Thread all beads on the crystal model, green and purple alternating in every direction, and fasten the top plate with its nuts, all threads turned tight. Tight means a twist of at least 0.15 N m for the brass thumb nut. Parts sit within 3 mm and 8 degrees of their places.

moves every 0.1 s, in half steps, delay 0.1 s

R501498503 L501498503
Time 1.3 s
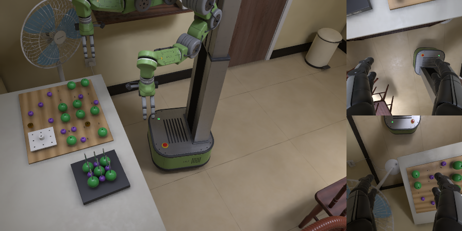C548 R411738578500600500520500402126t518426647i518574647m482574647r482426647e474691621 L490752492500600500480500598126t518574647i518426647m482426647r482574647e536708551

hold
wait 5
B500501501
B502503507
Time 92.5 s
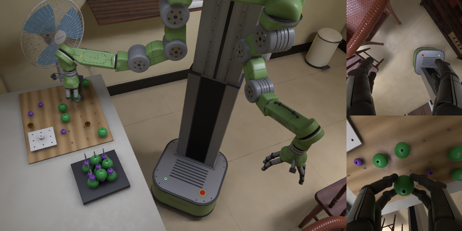C548 R404765511500600500496500600023t519480646i518519646m482522646r482479646e480709522 L631751410500600500407500538126t518574647i518426647m482426647r482574647e608709480

R539460387501484498500
R541464384499484497500
R540466386498484499500
R540466386498484499500
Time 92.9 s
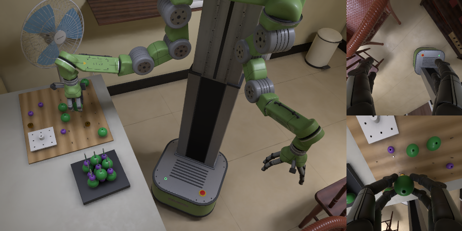C548 R412757487500600501484499599023t519480646i518519646m482522646r482479646e483706515 L631752410500600500407500538126t518574647i518426647m482426647r482574647e608709480

R540464386498484499500
R539464385498484499500
R539466385498484499500
R540470386498484499500
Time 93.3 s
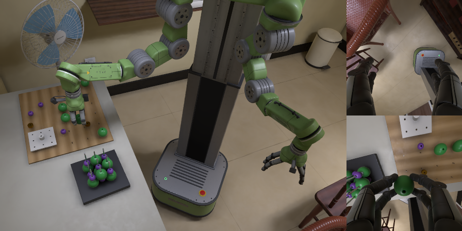C548 R421749462500600501473500596023t519480646i518519646m482522646r482479646e483703506 L631752410500600500407500538126t518574647i518426647m482426647r482574647e608709481

R541474384498484499500
R540484386498486499500
R540492386498486499500
R539498389497486501500
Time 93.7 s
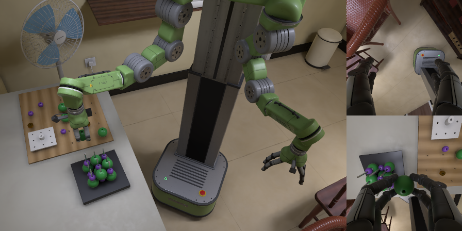C548 R429745436501600501462499592023t519480646i518519646m482522646r482479646e481698493 L631752410500600500407500538126t518574647i518426647m482426647r482574647e608709481

R534500402497488501500
R526502425
R516502452497498501500
R509500478
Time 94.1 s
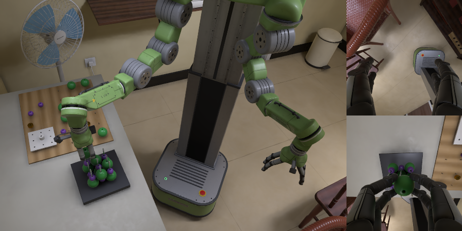C548 R436746417501600501455499590023t519480646i518519646m482522646r482479646e480694479 L631752410500600500407500538126t518574647i518426647m482426647r482574647e608709481

hold
Rt499507498i501491498m501488497r501513496
Ri501491498m501488497r501513496
Ri501490497m501488496r501513495
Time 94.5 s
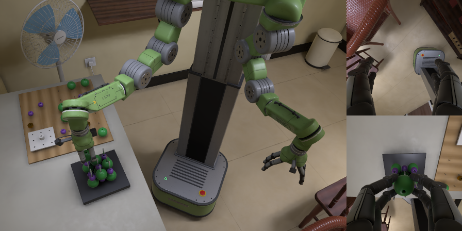C548 R437746415500600500455500589024t519480646i518520646m482522647r482479646e480694478 L631752410500600500407500538126t518574647i518426647m482426647r482574647e608709481

Ri501489497m501486496r501513496
hold
R499500502
hold
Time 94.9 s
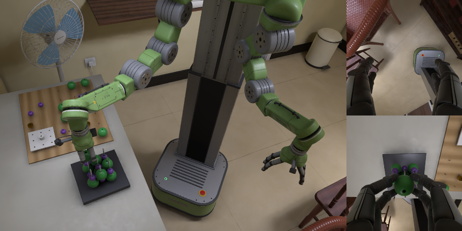C548 R437746415500600500455500589024t519480646i518520646m482522647r482479646e480694478 L631752410500600500407500538126t518574647i518426647m482426647r482574647e608709481

hold
hold
R501510503
R500520504
R500520504
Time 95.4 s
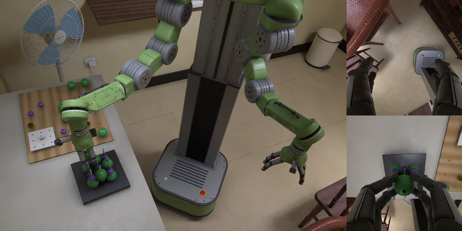C548 R436747415500600500455500590024t519480646i518520646m482522647r482479646e480694478 L631752410500600500407500538126t518574647i518426647m482426647r482574647e608709481

R501514503
R501514503
R501516503
R501518503i501489497m501487496r501513496
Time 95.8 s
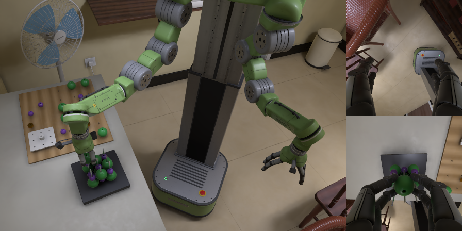C548 R436751415500600500455500589024t519480646i518520646m482522647r482479646e480696478 L631752410500600500407500538126t518574647i518426647m482426647r482574647e608709481

R502522501i501489497m501487496r501513496
R502532501i501489497m501487496r501513496
R501542503i501489496m501487496r501513496
R501544503
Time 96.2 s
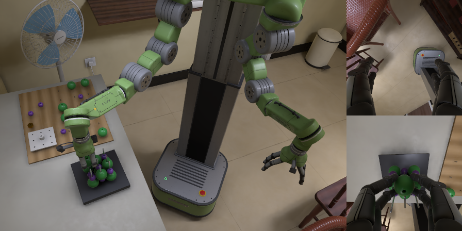C548 R436757415501600500455500589024t519480646i518520647m482522647r482479646e481699478 L631752410500600500407500538126t518574647i518426647m482426647r482574647e608709481

R502538501t500506498i501491497m501489497r501511497
R502524501t500502499i500497499m500496499r500504499
R501512503t500499500i500501500m500501500r500499500
Rt500499500i500501500m500501500r500499500
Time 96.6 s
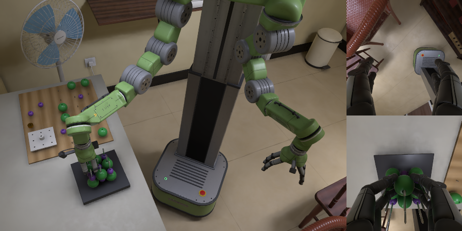C548 R436765415501600500455500589024t519480646i518520647m482523647r482478646e481701478 L631752410500600500407500538126t518574647i518426647m482426647r482574647e608709481

Rt500498500i500502500m500502500r500498500
Rt500497500i500502500m500502500r500498500
Rt500494500i500507500m500505500r500495500
Ri500506500
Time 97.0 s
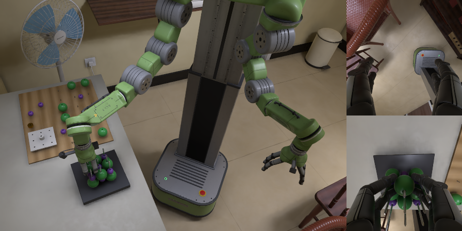C548 R436766415500600500455500589029t519477646i518523647m482525647r482476647e481702479 L631752410500600500407500538126t518574647i518426647m482426647r482574647e608709481

Ri500504500m500502500r500498500
hold
hold
R501480503
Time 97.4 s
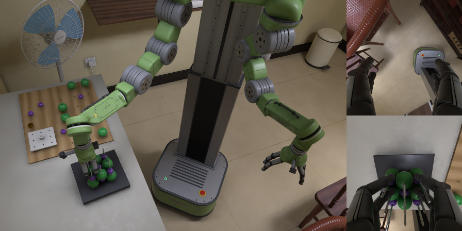C548 R436766415500600500455500589040t519472646i518528647m482529647r482472647e481702479 L631752410500600500407500538126t518574647i518426647m482426647r482574647e608709481

R501454503
R501430503
R501418503t500501501i500498500m500497500r500502500
R495430527500502500500t500504501i500495500m500494500r500505500
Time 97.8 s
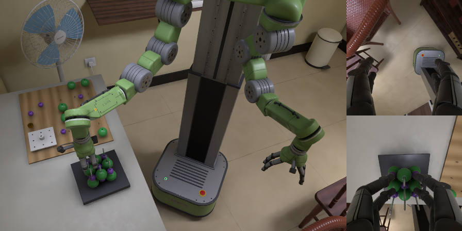C548 R436755415500600499455501589040t519472646i518528647m482529647r482472647e481699479 L631752410500600500407500538126t518574647i518426647m482426647r482574647e608709481

R487452559501506498500t500505500
R480476589503512499500t499504499i500494499m500493499r500506499
R474492609503518499500t499501500i500499500m500499500r500501500
R471506618501522498500
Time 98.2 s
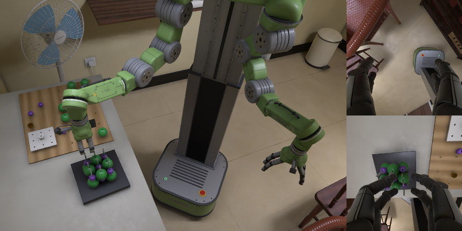C548 R433746429500600499461500592029t518477646i518522646m482522647r482478646e482698486 L631752410500600500407500538126t518574647i518426647m482426647r482574647e608709481

R470512620501522498500
R471518618503522499500m500501500
R472524617503522499500
R473528615503522499500
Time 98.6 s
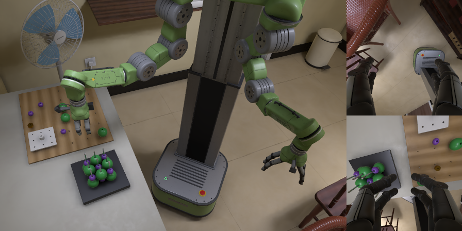C548 R426749454500600499477501597030t518477647i518523647m482523647r482477647e484703501 L631751410500600500407500538126t518574647i518426647m482426647r482574647e608708481

R473528615503522499500
R474530617503522499500
R474530617502522501500
R473530615502520501500
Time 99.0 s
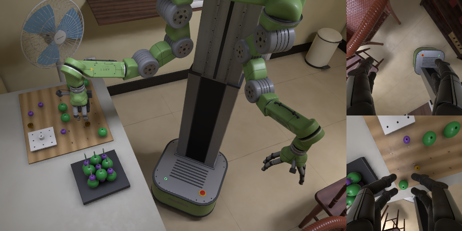C548 R420755479501600499493501600030t518477647i518523647m482523647r482477647e487707512 L631752410500600500407500538126t518574647i518426647m482426647r482574647e608709481

R474530613503520499500
R474530613502522501500
R474530613502522501500
R473530615502522501500
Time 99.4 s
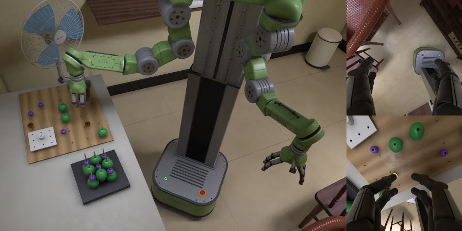C548 R414762503501600499509501600030t518477647i518523647m482523647r482477647e488710519 L631752410500600500407500538126t518574647i518426647m482426647r482574647e608709480

R473528615502522501500
R477528608502518501500
R480528593502514501500
R484528568502510501500
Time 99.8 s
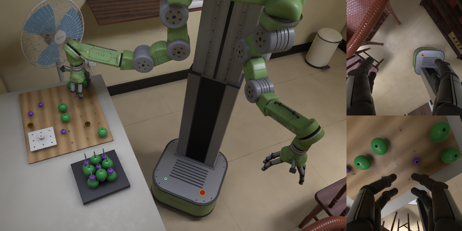C548 R408768527501600499524501597030t518477647i518523647m482523647r482477647e485712525 L631751410500600500407500538126t518574647i518426647m482426647r482574647e608709480

R491526543
R496516520
hold
R502500501
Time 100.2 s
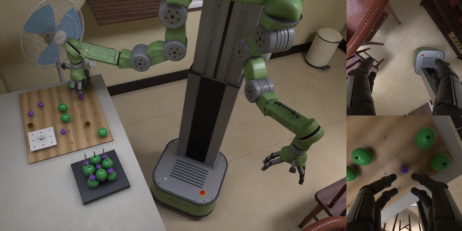C548 R406773535501600499527500596030t518477647i518523647m482523647r482477647e482713528 L631751410500600500407500538126t518574647i518426647m482426647r482574647e608709480

hold
hold
R502510501
R504526502
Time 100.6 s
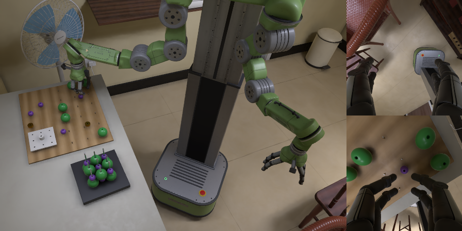C548 R406773535500600500527500596030t518477647i518523647m482523647r482477647e482713528 L631752410500600500407500538126t518574647i518426647m482426647r482574647e608709480

R504540500
R503548499
R500544500
R502532501t500503500i500498500m500498500r500502500
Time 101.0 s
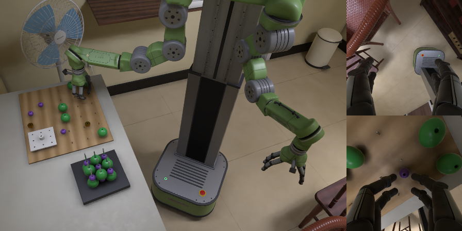C548 R406783534501600500527500596030t518477647i518523647m482523647r482477647e483715528 L631751410500600500407500538126t518574647i518426647m482426647r482574647e608709480

R502520501t500506500i500495500m500494500r500505500
R502510501i500495500
R504506502t500506500i500495500m500494500r500505500
R504502502t500501500i500499500m500495500r500505500
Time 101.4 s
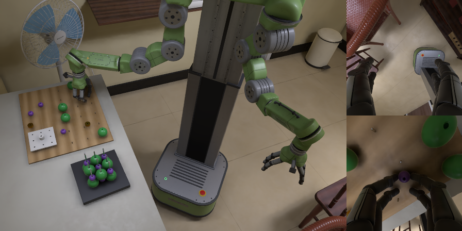C548 R406787534501600500527500596023t518481647i518520647m482518647r482481647e482717528 L631751410500600500407500538126t518574647i518426647m482426647r482574647e608709480

Rt500504498i500495498m500496498r500503499
Rt500507497i500489496m500493497r500507497
Rm500493497r500506497
Rt500508498i500489497r500506498
